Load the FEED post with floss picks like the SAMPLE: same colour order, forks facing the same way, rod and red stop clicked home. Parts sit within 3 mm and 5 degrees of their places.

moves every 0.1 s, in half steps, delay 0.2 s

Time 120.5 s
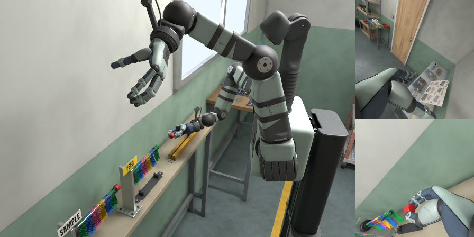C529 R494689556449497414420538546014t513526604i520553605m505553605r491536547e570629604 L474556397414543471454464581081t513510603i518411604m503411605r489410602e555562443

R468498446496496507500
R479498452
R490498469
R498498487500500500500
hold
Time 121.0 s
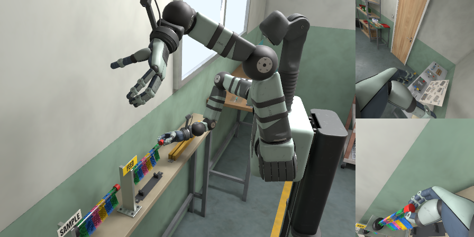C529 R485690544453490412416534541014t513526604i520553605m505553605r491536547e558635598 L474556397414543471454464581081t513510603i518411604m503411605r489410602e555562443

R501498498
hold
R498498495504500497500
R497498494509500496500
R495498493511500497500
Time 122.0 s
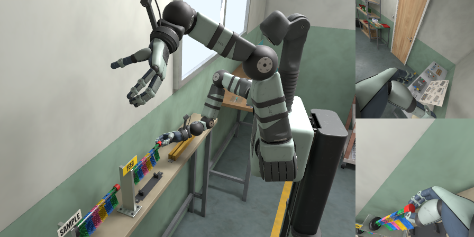C529 R483690541452497412417534544014t513526604i520553605m505553605r491536547e556632598 L474556397414543471454464581081t513510603i518411604m503411605r489410602e555562443

R499498490
R499498490
R499498493
R499498493
hold
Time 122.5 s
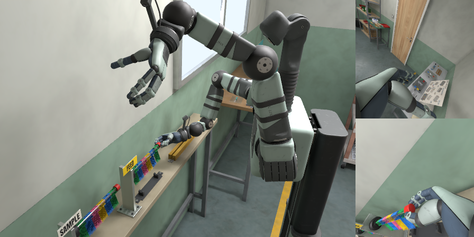C529 R482690540452497412417534544014t513526604i520553605m505553605r491536547e555633597 L474556397414543471454464581081t513510603i518411604m503411605r489410602e555562443

hold
hold
Rt501511497i499494498m499495497
Rt500503500i500499500m500499500
Rt500499500i500501500m500501500
R502498496
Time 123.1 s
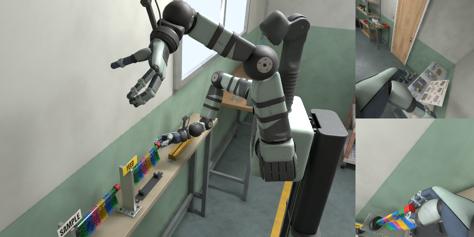C529 R482690539452497412417535544015t512526605i520554606m505553605r491536547e554633596 L474556397414543471454464581081t513510603i518411604m503411605r489410602e555562443

Rt500500499i500501500m500501500
Rt500499500i500501500m500501500
Rt500497500i500504500m500504500
Rt500494500i500505500m500505500r500499503
Rt500496500i500503500r500499504
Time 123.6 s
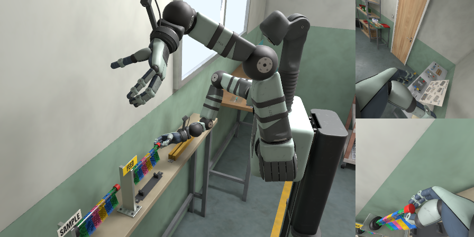C529 R482690539452497412417534544019t512524605i520556606m505555605r491536547e554633596 L474556397414543471454464581081t513510603i518411604m503411605r489410602e555562443

Rm500501500r500500505
R504498502r501499505
R507500516
R512500523r500499503
R510498515
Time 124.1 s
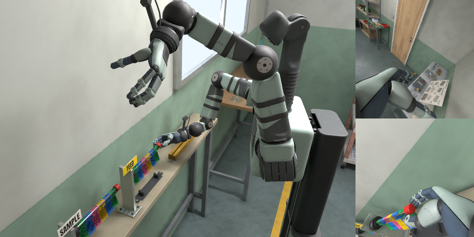C529 R482690541452497412417535544027t512519605i520559606m505559605r492534553e555633597 L474556397414543471454464581081t513510603i518411604m503411605r489410602e555562443

hold
hold
Rt501503500i499496500m500498500
Rt501505500i499494500m500495500
Rt500505500i500493500
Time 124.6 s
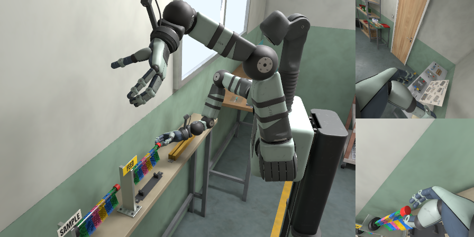C529 R483690543452497412417535544026t512520605i520559606m505559605r491534555e557632598 L474556397414543471454464581081t513510603i518411604m503411605r489410602e555562443

Rt500505500i500493500m500495500
Rt500504500i500493500m500495500
Rt500504500i500493500m500495500
Rt500505500i500493499m500495500
Rt500505500i500494499m500495500
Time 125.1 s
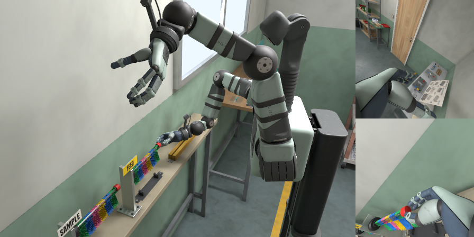C529 R483690543452497412417535544010t513527605i520548606m505551605r491534555e557632598 L474556397414543471454464581081t513510603i518411604m503411605r489410602e555562443

Rt500505500m500495500
Rt500505500i500498500m500495500
Rt500505500m500495500
Rt500502499m500499499
Rt500508497i499496498m500496498r500500499
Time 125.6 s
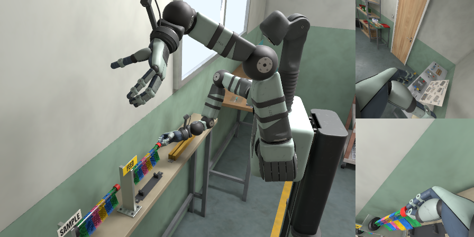C529 R483690543452497412417535544000t513533605i520542605m505544606r491534555e557632598 L474556397414543471454464581081t513510603i518411604m503411605r489410602e555562443

Rt501514495i498493498m500494497r500500498
Rt502516494i497492497m499492497
R500498496t501506498i499496499m500497499r500500498
R499498493t500502499i499498499m500499499r500500498
R497498489r500500498
R496498486r500501498
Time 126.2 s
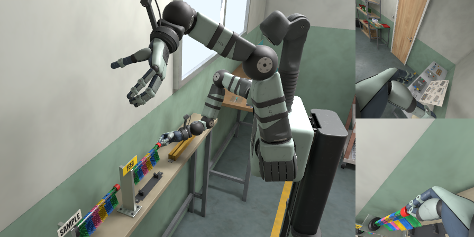C529 R483690542452497412417534544000t513537604i520542605m505541605r491534553e557632598 L474556397414543471454464581081t513510603i518411604m503411605r489410602e555562443

R496498482t501511496i499495498m499496498
R494498478t502517493i498493497m499493496r500501498
R491498475r500501498
R489498474r500501498
R487500470r500501498
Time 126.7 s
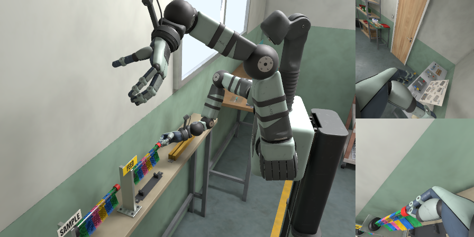C529 R483690542452496413417534544000t512536604i519540605m505540604r491536549e555633597 L474556398414542471455464582081t513510603i518411604m503411605r489410602e555562443

R484500466
R497500494 B500500500
hold
hold
hold
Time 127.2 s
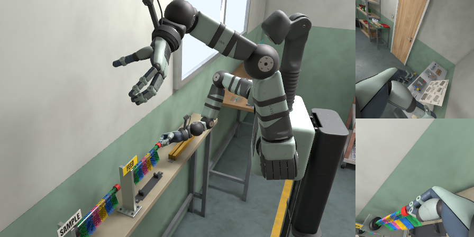C529 R483690542452496412417535544000t512536604i519540605m505540604r491537547e556633597 L473556397414543471454464581081t513510603i518411604m503411605r489410602e555562443

Rt502515493i499494497
Rt502514493i499495497m499495497
Rt501514493i499495498m499496498
R505496503502498501500t501507496i501502500m500501500r500499501
R515496522t500489501i503516503m501514503r500498504
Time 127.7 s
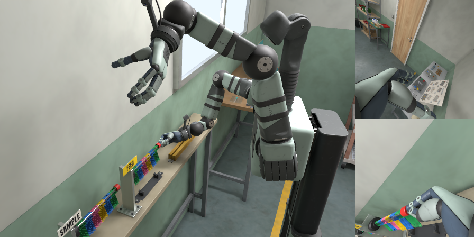C529 R483690542452496412417535544000t512538603i520539604m503539603r491537547e556633597 L474556398414543471455464581081t513510603i518411604m503411605r489410602e555562443

R526492535511502506500t499474501i503527502m501526502r500499506
R535482540522504510500t499472501i502527501m500525501r500499505
R538476535529506514500t500481500i500520499m501517500r500499504
R536472527534506517500i498509498r500499503
R532472520538504519500m501502500
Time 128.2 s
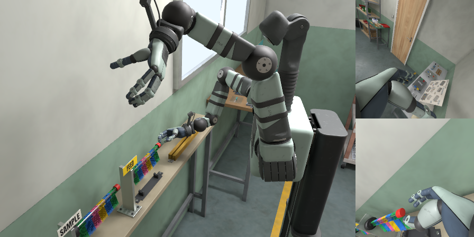C529 R489687550450506413416522550042t511512604i523567607m504567606r491534554e565629602 L474556397414543471455464581081t513510603i518411604m503411605r489410602e555562443

R531472519538504519500i499500499
R529476518534506517500t501500501
R525478516529504514500t501501501i499499500
R518486510518502508500
R508494502
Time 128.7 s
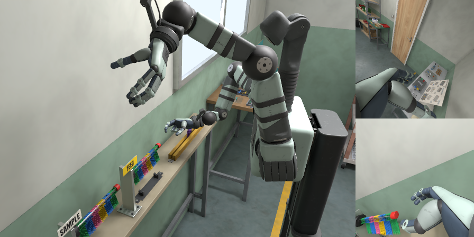C529 R497681556444525421418492556047t512510604i521569605m505569606r491534556e577624606 L473556397414543471455464581081t513510603i518411604m503411605r489410602e555562443

R502498496502500501500
hold
hold
hold
hold
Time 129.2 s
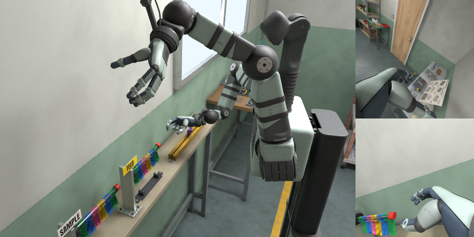C529 R498681557443527422418488556046t512510605i520568606m505569606r491534556e578624606 L473556397414543471455464581081t513510603i518411604m503411605r489410602e555562443

hold
hold
hold
hold
hold
hold
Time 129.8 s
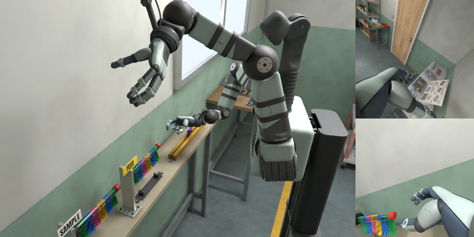C529 R498680557443527422418489556046t512510605i520568606m505569606r491534556e578624606 L474556397414543471455464581081t513510603i518411604m503411605r489410602e555562443

hold
hold
hold
hold
hold
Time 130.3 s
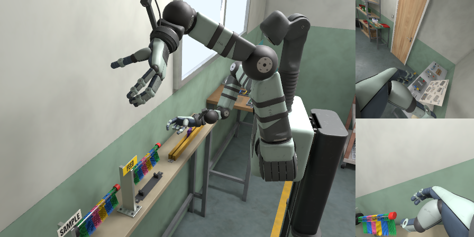C529 R498681557443527422418489556046t512510605i520568606m505569606r491534556e578624606 L474556397414543471455464581081t513510603i518411604m503411605r489410602e555562443

done
